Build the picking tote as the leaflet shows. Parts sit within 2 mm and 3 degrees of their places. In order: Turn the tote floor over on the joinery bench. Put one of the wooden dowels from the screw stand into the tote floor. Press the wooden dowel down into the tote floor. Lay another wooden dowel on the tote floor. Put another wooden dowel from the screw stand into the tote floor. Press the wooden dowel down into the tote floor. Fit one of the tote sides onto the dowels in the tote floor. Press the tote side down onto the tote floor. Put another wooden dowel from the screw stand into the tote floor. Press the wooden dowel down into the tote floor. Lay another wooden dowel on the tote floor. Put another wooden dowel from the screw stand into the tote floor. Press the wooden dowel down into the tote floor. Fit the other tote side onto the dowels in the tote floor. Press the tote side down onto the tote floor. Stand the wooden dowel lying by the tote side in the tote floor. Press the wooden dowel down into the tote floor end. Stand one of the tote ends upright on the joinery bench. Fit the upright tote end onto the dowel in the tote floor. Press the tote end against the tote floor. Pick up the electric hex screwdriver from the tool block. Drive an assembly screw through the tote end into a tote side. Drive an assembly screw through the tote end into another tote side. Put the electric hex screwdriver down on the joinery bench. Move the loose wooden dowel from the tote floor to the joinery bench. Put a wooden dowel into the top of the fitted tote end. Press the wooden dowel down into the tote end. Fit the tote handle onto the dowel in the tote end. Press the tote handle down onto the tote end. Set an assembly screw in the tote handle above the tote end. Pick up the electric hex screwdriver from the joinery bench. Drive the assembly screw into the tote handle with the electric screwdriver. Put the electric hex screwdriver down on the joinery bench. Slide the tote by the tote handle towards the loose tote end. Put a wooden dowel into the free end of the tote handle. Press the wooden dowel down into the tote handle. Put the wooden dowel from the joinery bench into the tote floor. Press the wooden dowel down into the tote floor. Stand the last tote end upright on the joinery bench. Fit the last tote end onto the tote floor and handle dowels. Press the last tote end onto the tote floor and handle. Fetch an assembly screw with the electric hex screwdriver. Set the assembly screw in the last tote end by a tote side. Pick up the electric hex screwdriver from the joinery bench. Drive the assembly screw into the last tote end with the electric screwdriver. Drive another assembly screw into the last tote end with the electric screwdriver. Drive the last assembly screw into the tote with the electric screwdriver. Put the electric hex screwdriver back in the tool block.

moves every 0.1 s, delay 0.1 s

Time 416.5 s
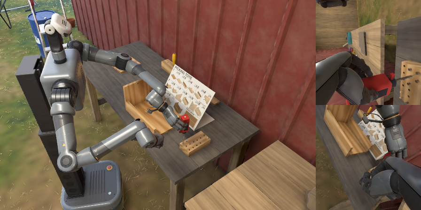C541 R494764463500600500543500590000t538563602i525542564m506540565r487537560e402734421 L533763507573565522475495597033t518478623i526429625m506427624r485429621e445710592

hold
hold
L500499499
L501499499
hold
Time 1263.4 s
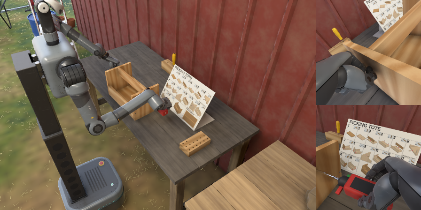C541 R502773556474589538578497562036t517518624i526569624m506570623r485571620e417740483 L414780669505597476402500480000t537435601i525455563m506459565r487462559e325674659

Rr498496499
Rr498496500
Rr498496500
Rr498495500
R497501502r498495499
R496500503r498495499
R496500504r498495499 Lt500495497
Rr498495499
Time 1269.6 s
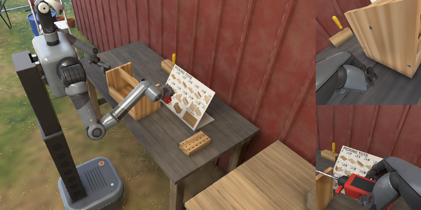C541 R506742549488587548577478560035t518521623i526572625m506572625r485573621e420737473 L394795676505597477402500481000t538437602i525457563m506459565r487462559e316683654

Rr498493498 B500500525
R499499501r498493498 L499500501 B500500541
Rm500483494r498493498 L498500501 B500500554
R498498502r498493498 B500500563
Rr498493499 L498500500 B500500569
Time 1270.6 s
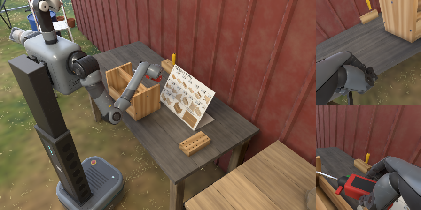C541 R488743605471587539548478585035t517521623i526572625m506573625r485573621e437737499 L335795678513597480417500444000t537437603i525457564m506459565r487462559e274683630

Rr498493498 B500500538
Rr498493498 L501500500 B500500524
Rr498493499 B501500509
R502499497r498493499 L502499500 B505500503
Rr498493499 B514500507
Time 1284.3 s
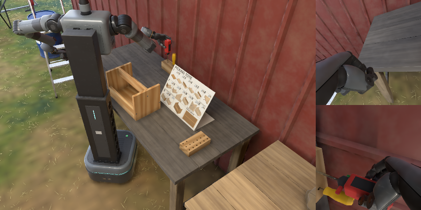C541 R516762740558546433575502566035t517520623i526571625m506572624r485573621e482723669 L294795736521597490457500410000t537437603i525457564m506459565r487462559e265683661

R500502500r498494499
R500503500r498493499
R500504500r498493498
R500506500r498493498
R500510500t508552475r498493498
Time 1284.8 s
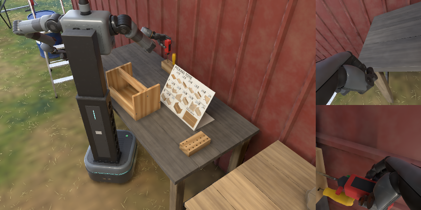C541 R517762740558546433575501566035t516520623i526571625m506572624r485573621e481723669 L294795736522597490457500410000t537437603i525457564m506459565r487462559e265683661

R501513499r498494499
R501517498t509553473i497468487m500483494r501493499
R501523498
R501530498
R502536496
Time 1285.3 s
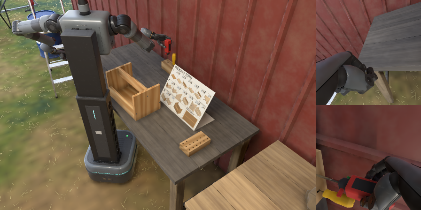C541 R516763741560545434575498566035t512520623i526571625m506573624r485575620e480723671 L293795735522597490457500410000t537437603i525457564m506459565r487462559e265684661

R503538495
R505503503500500501500t518551475r501492499
L505499503
hold
hold
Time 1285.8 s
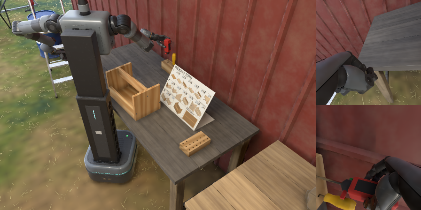C541 R516765743561545434574497567034t504521622i526570624m506573624r485576621e479723672 L294795736522597490457500410000t537437603i525457564m506459565r487462559e265684661

hold
R499502498
R501503500499500500500
hold
hold
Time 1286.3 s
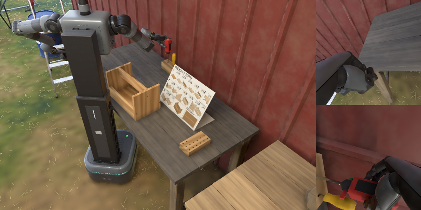C541 R516765743560545434575498567035t505521622i526570625m506573624r485575621e479723672 L294795736522597490457500410000t537437603i525457564m506459565r487462559e265684661

Rt517552475r501491498 L500500499
hold
hold
R502502499 L501500501
hold
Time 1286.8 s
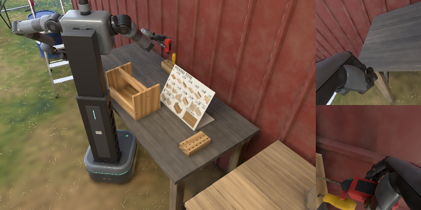C541 R516765743560545434574498567035t504521622i526570625m506573624r485575621e479723672 L294795736522597490457500410000t537437603i525457564m506459565r487462559e265684661

hold
hold
hold
hold
hold
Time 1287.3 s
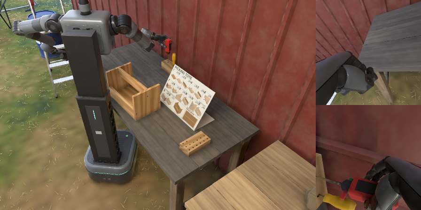C541 R517765743560545434574498567034t504521622i526570625m506573624r485575621e479723672 L294795736522597490457500410000t537437603i525457564m506459565r487462559e265684661

hold
hold
Rt516551476
hold
hold
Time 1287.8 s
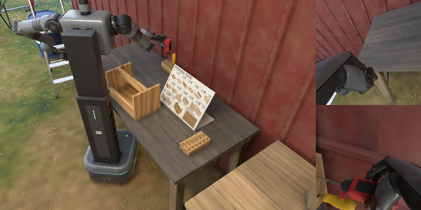C541 R517765743560545434574498567034t504521622i526570625m506573624r485575621e479723672 L294795736522597490457500410000t537437603i525457564m506459565r487462559e265684661

hold
hold
hold
hold
hold
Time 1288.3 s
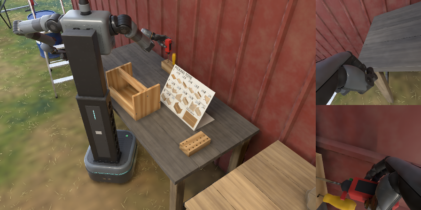C541 R517765743560545434574498567034t503521621i526570625m506573624r485576621e479723672 L294795736522597490457500410000t537437603i525457564m506459565r487462559e265684661

hold
hold
hold
hold
hold
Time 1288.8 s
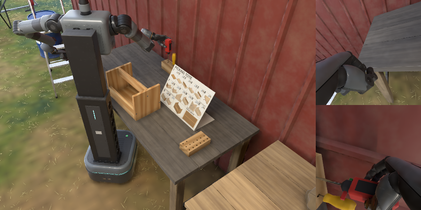C541 R517765743560545434574498567034t503521621i526570625m506573624r485576621e479723672 L294795736522597490457500410000t537437603i525457564m506459565r487462559e265684661

hold
hold
hold
hold
hold
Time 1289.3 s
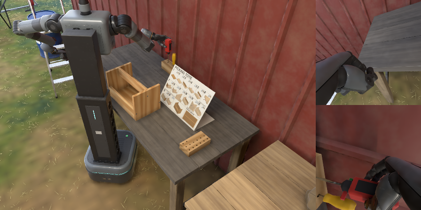C541 R517765743560545434574498567034t503521621i526570625m506573624r485576621e479723672 L294795736522597490457500410000t537437603i525457564m506459565r487462559e265684661

hold
hold
hold
hold
hold
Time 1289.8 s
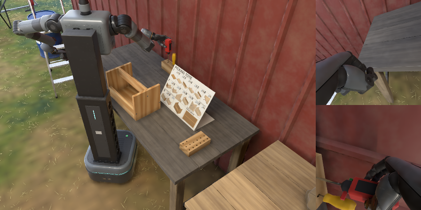C541 R517765743560545434574498567034t503521621i526570625m506573624r485576621e479723672 L294795736522597490457500410000t537437603i525457564m506459565r487462559e265684661

hold
hold
hold
hold
hold
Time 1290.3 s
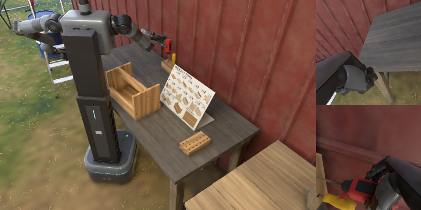C541 R517765743560545434574498567034t503521621i526570625m506573624r485576621e479723672 L294795736522597490457500410000t537437603i525457564m506459565r487462559e265684661

hold
hold
hold
hold
hold
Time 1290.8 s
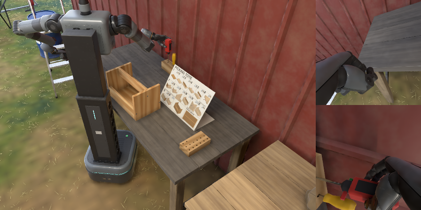C541 R517765743560545434574498567034t503521621i526570625m506573624r485576621e479723672 L294795736522597490457500410000t537437603i525457564m506459565r487462559e265684661

hold
hold
hold
hold
hold
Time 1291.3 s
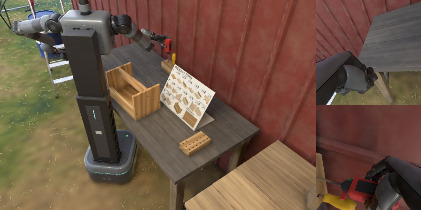C541 R517765743560545434574498567034t503521621i526570625m506573624r485576621e479723672 L294795736522597490457500410000t537437603i525457564m506459565r487462559e265684661

hold
hold
hold
hold
hold
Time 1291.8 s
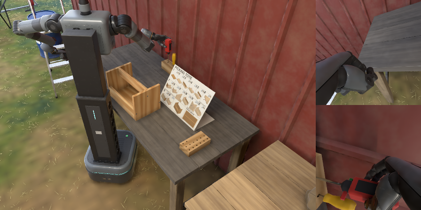C541 R517765743560545434574498567034t503521621i526570625m506573624r485576621e479723672 L294795736522597490457500410000t537437603i525457564m506459565r487462559e265684661

hold
hold
hold
hold
hold
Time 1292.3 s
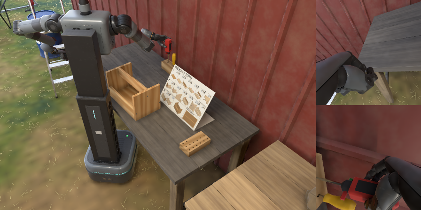C541 R517765743560545434574498567034t503521621i526570625m506573624r485576621e479723672 L294795736522597490457500410000t537437603i525457564m506459565r487462559e265684661

hold
hold
hold
hold
hold
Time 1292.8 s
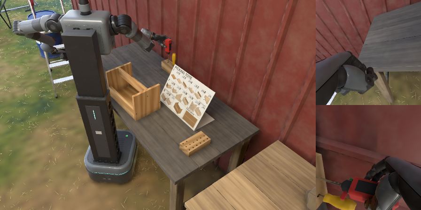C541 R517765743560545434574498567034t503521621i526570625m506573624r485576621e479723672 L294795736522597490457500410000t537437603i525457564m506459565r487462559e265684661

hold
hold
hold
hold
hold
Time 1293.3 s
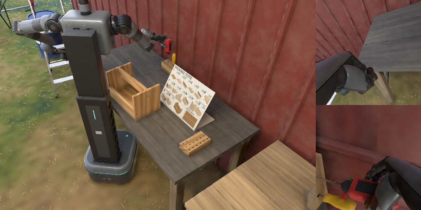C541 R517765743560545434574498567034t503521621i526570625m506573624r485576621e479723672 L294795736522597490457500410000t537437603i525457564m506459565r487462559e265684661

hold
Rt515551476
hold
hold
hold
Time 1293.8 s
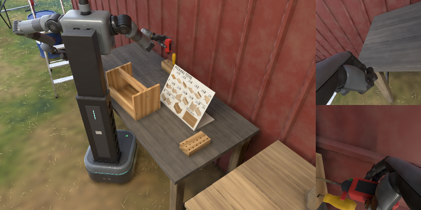C541 R517765743560545434574498567034t502521621i526570624m506573625r485576621e479723672 L294795736522597490457500410000t537437603i525457564m506459565r487462559e265684661

R500501499
hold
hold
hold
hold
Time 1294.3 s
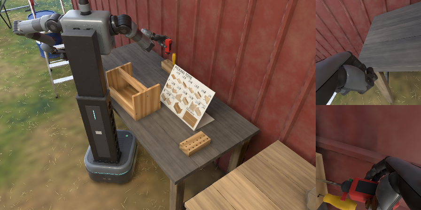C541 R517766743560545434574498567034t501521621i526570624m506573625r485576621e479723671 L294795736522597490457500410000t537437603i525457564m506459565r487462559e265684661

hold
hold
Rt518551477
hold
hold
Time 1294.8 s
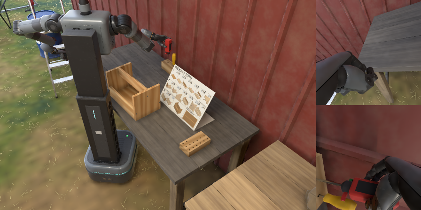C541 R517766743560545434574498567034t502521621i526570624m506573625r485576621e479723671 L294795736522597490457500410000t537437603i525457564m506459565r487462559e265684661

hold
hold
hold
hold
hold
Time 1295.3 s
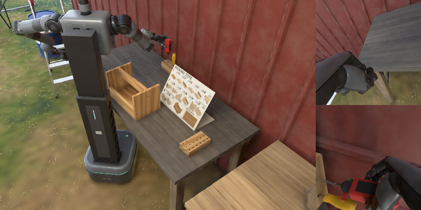C541 R517766743560545434574498567034t502521621i526570624m506573625r485576621e479723671 L294795736522597490457500410000t537437603i525457564m506459565r487462559e265684661

hold
hold
hold
hold
hold
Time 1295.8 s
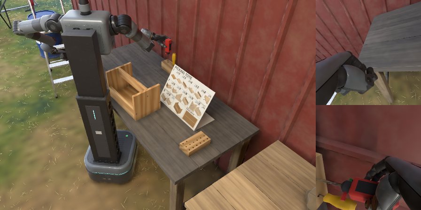C541 R517766743560545434574498567034t502521621i526570624m506573625r485576621e479723671 L294795736522597490457500410000t537437603i525457564m506459565r487462559e265684661

hold
hold
Rt519551477r501490497
hold
hold
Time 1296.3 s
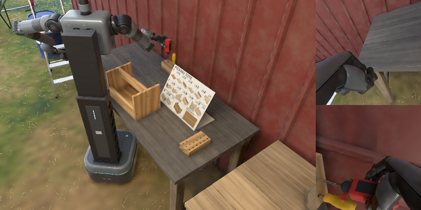C541 R517766743560545434574498567034t502521621i526570624m506573625r485576621e479723671 L294795736522597490457500410000t537437603i525457564m506459565r487462559e265684661

hold
hold
hold
hold
hold
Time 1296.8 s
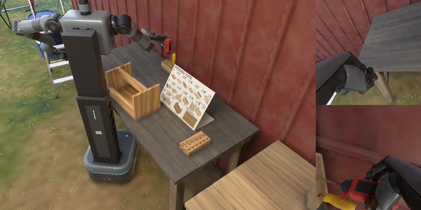C541 R517765743560545434574498567034t503521621i526570624m506573625r485576621e479723672 L294795736522597490457500410000t537437603i525457564m506459565r487462559e265684661

hold
hold
hold
hold
hold
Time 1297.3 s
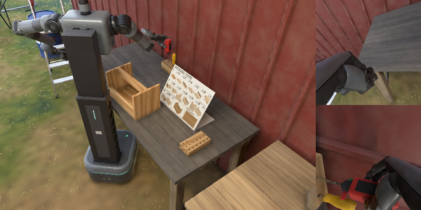C541 R517765743560545434574498567034t503521622i526570624m506573625r485576621e479723672 L294795736522597490457500410000t537437603i525457564m506459565r487462559e265684661

hold
Rt517552476r501492498
hold
hold
hold
